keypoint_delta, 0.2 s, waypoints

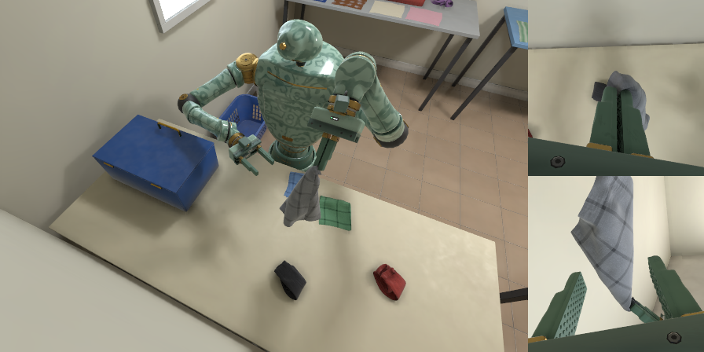R 6 655 483, 66 0 -75, 75 1 66, 60. L 137 453 340, -30 71 -63, -80 17 58, 2. Base. Camera 960, 1 83 56, 100 -1 0

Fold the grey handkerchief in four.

R500500500500500500500500500 L500500500504499498497501503 B500500500
